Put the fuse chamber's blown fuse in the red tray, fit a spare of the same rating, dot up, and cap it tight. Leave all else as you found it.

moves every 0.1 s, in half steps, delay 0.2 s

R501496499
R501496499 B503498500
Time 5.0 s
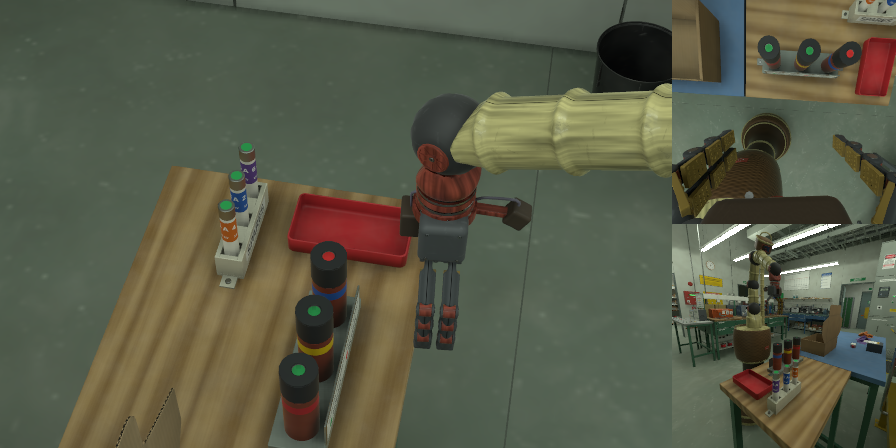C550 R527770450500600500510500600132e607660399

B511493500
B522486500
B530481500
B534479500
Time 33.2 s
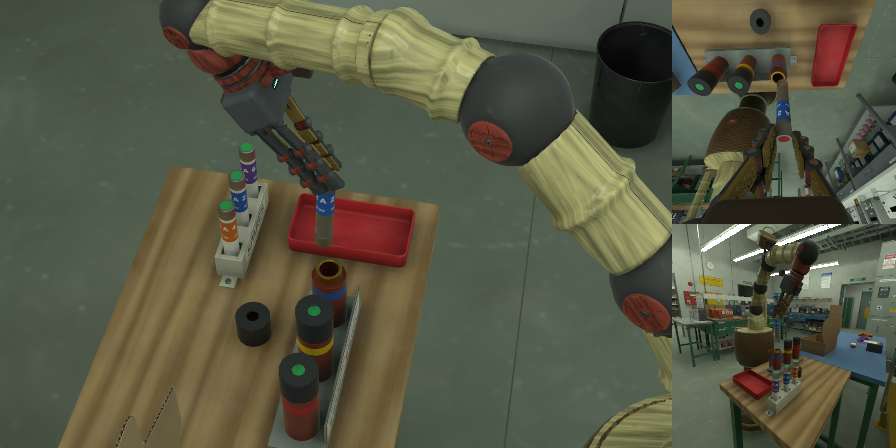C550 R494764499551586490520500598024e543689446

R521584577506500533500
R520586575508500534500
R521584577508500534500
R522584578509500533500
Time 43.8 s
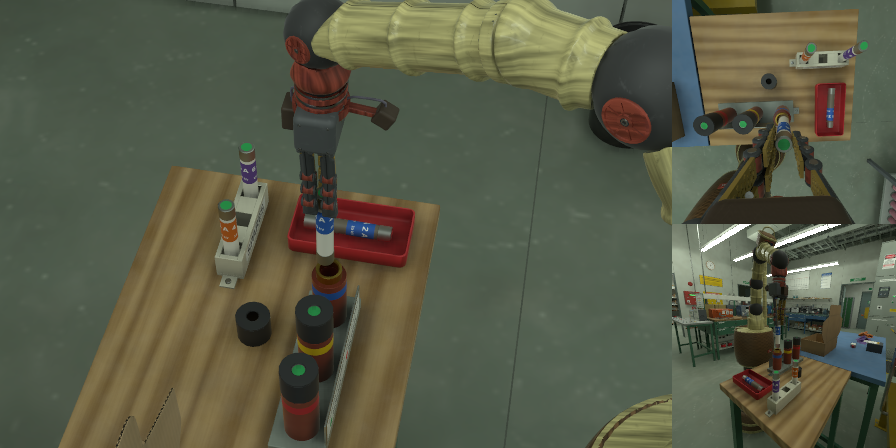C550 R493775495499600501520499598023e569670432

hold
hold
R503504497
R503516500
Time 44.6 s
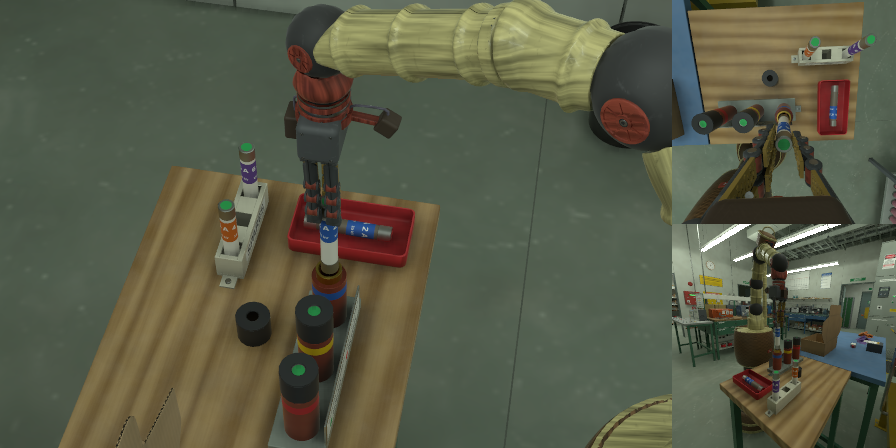C550 R494779495500600500520500598023e568671433

R503582494
R502584496
R503572497
R503556497
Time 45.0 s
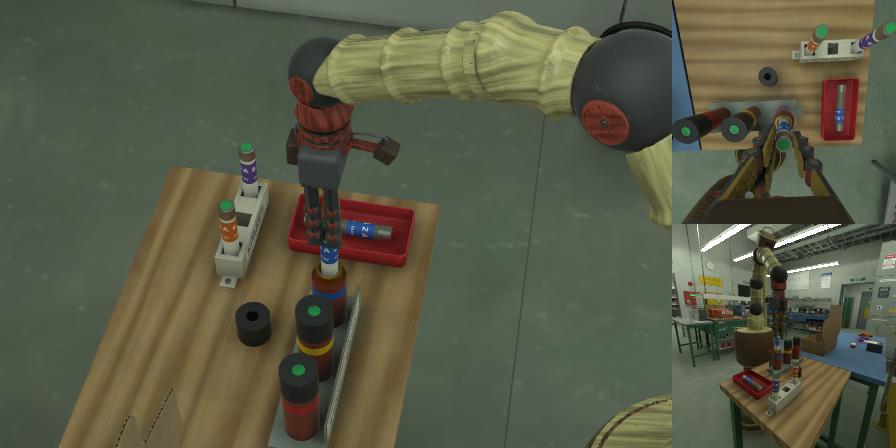C550 R494792495500600500520500598023e565674436

R504538496
R504524496
R503510497
hold
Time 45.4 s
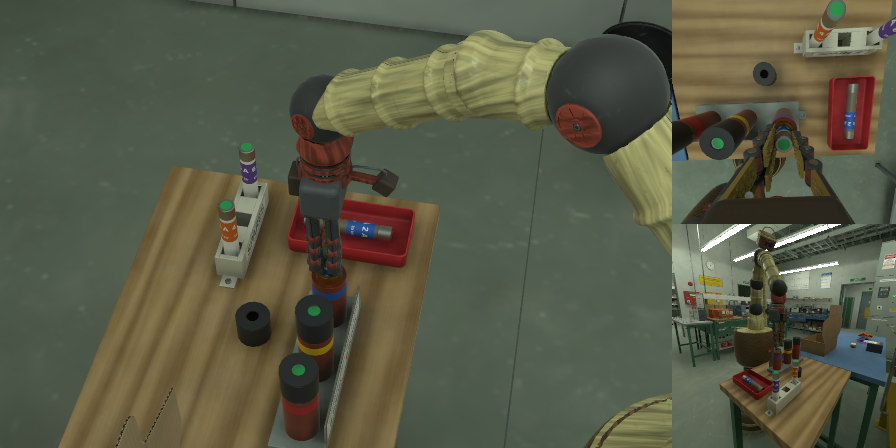C550 R494805494500600500520500598023e561678439

hold
R503498497500500500518
hold
hold
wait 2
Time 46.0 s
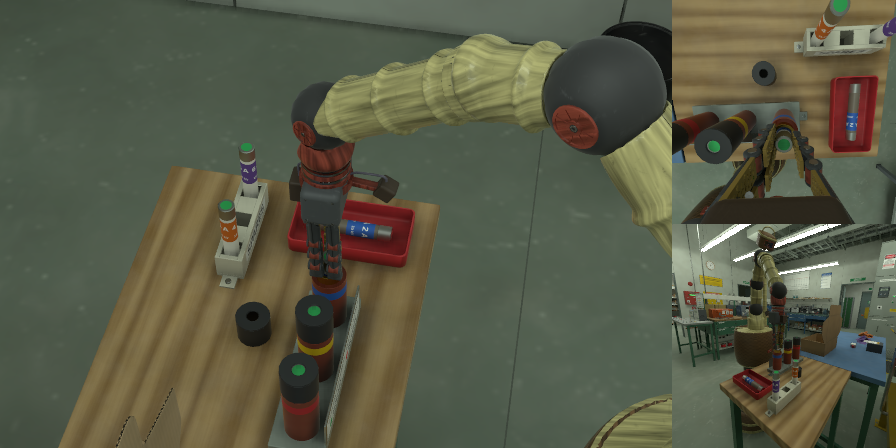C550 R494807494500600500520500598023e560679440

hold
hold
hold
hold
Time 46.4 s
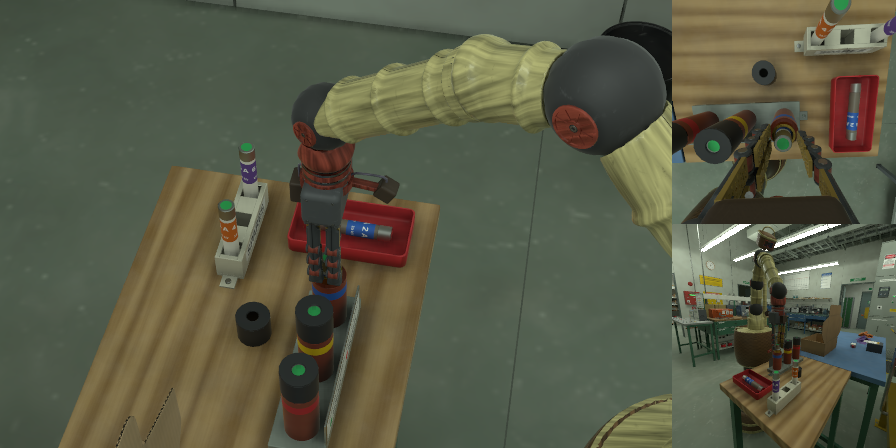C550 R494807494500600500520500598042e560679440

hold
R501470499
R496446498500500500507
R472436494
R447456488500500500516
R423502486
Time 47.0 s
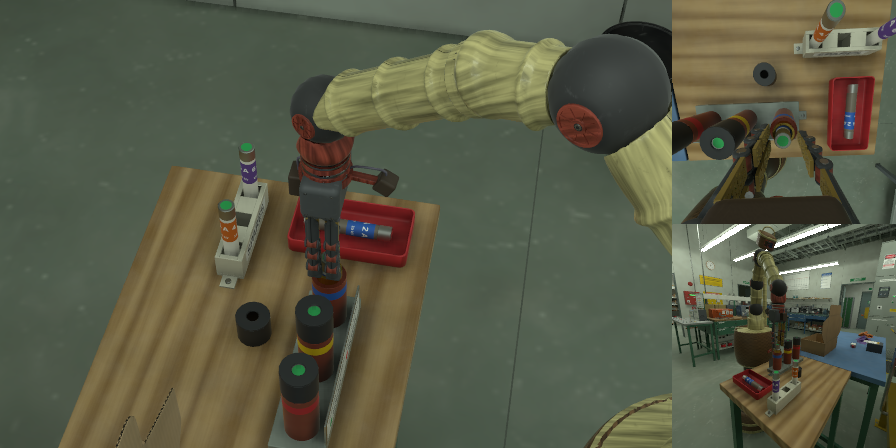C550 R493803495500600500520500598041e562677438

R413548484500500500522
R417578485
R425582486500500500518
R441584487
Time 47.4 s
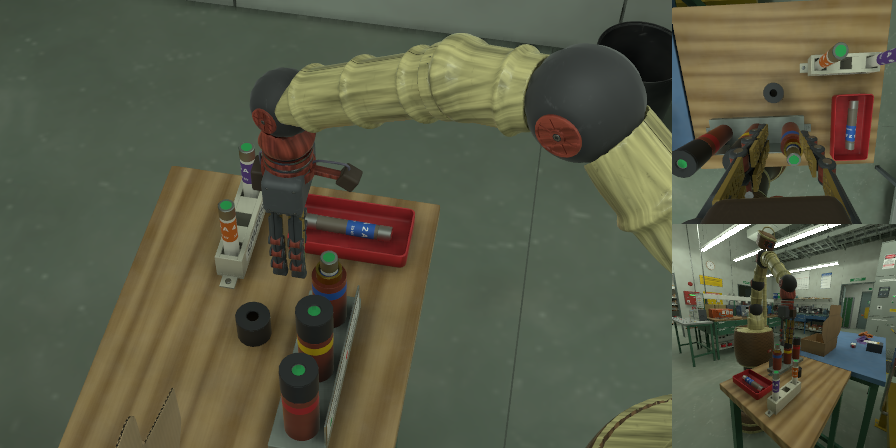C550 R480802492501600500520500598050e553682439

R456584489
R476572492
R493552496
R503526497
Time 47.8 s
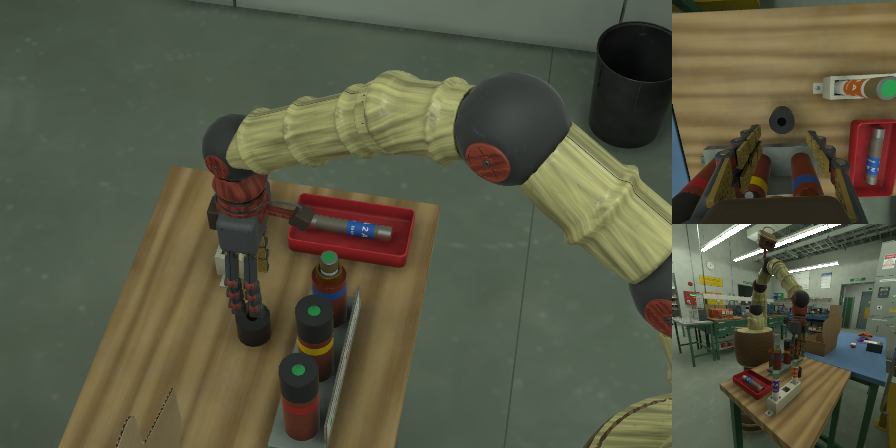C550 R466819491502600499520500598068e540694443

hold
hold
Re491498505
hold
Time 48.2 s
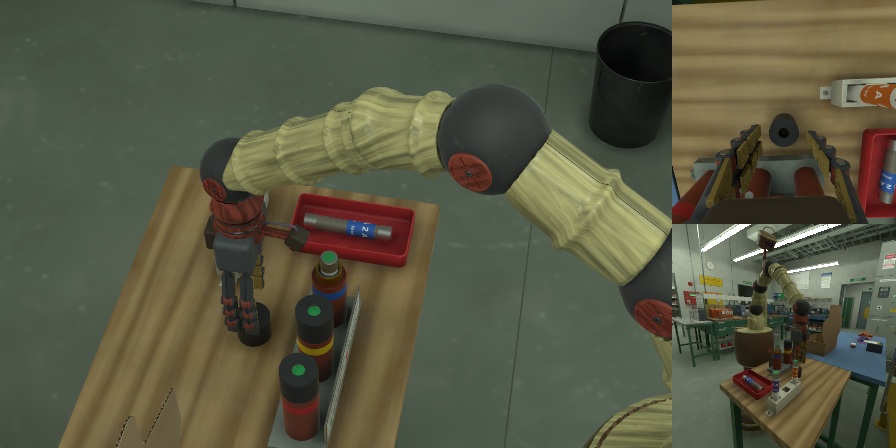C550 R465826490501600500520500598068e538698444

R501498499
hold
hold
R501510499501500501496
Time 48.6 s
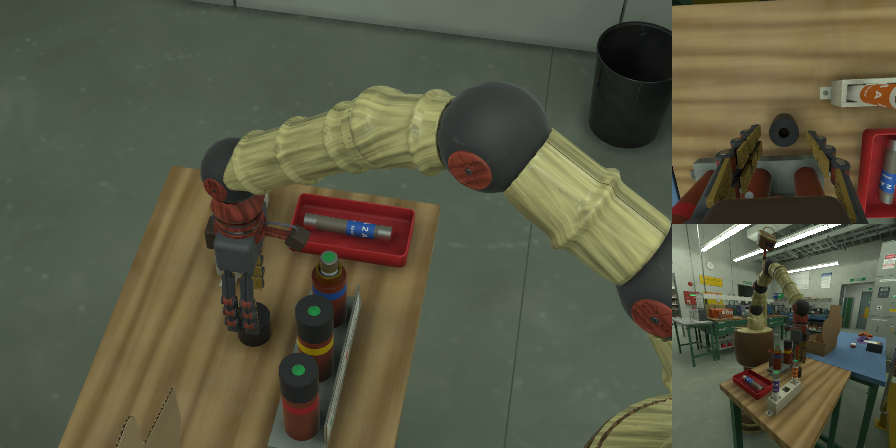C550 R465826490501600500520500598068e538697445

R503528500
R504548499
R501552499
R501544499
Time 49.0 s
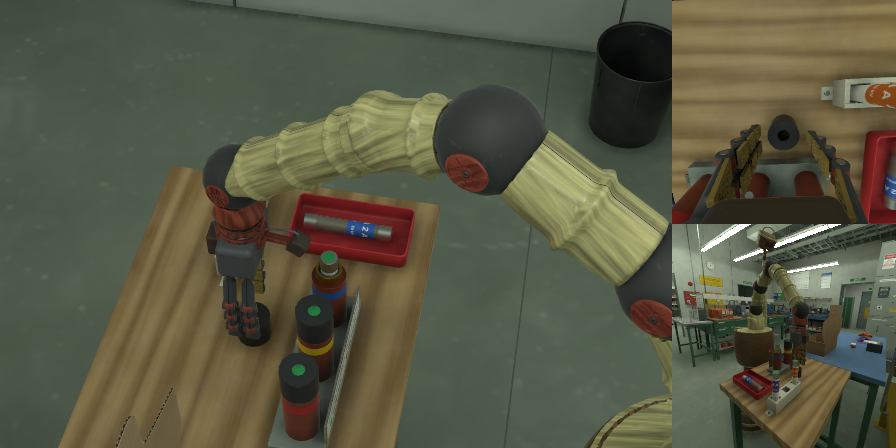C550 R465831490500600500520500598067e537699445

R503530497
R503512497
hold
hold
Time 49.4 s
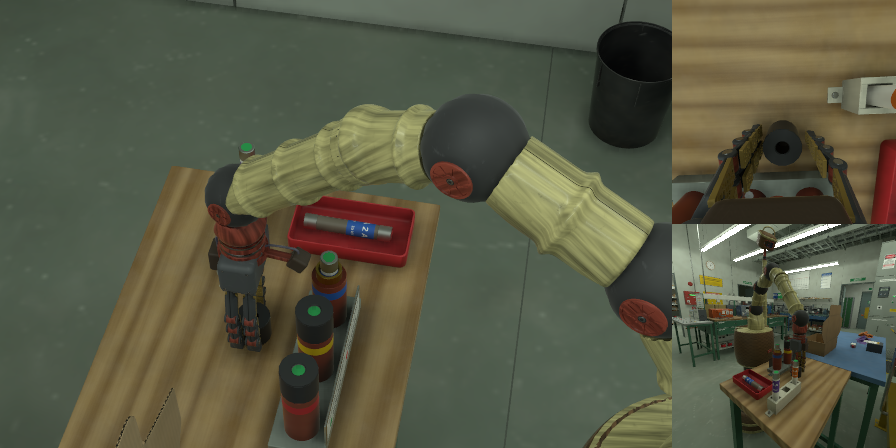C550 R465839491500600500520500598064e534704447

R503496497500500500476
hold
R501496499
hold
hold
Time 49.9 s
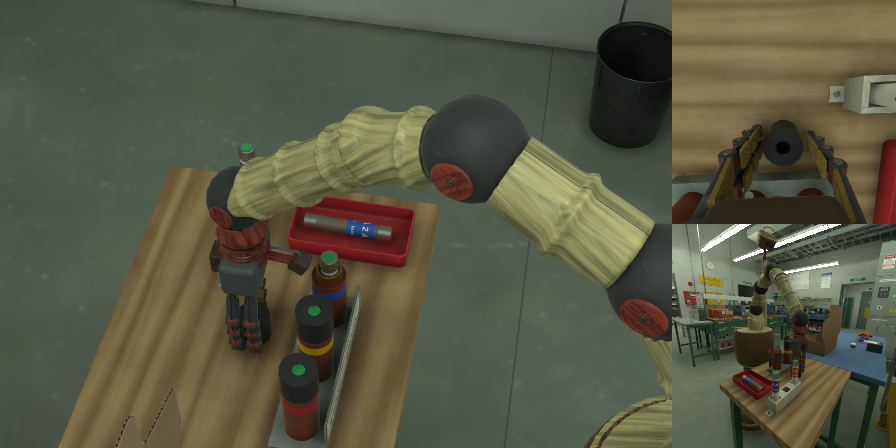C550 R465839490500600500520500598064e534704447

hold
hold
hold
hold
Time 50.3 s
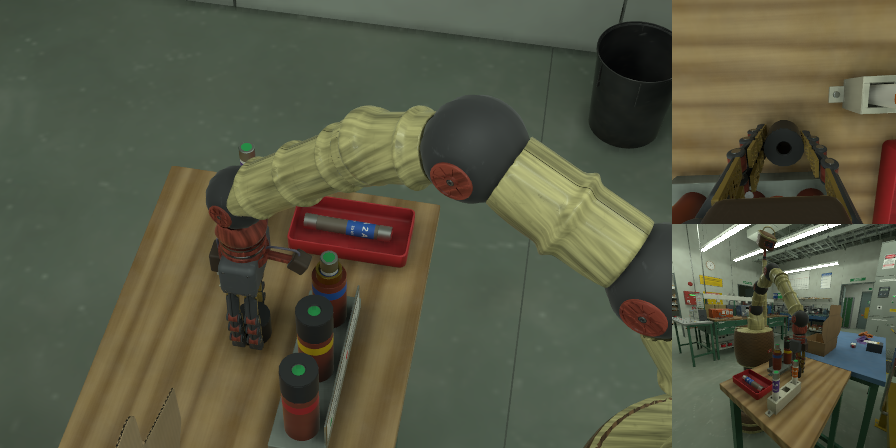C550 R465839491500600500520500598050e534704447

hold
R503474497500480500500
R503450497500456500500
R501418499500430500500
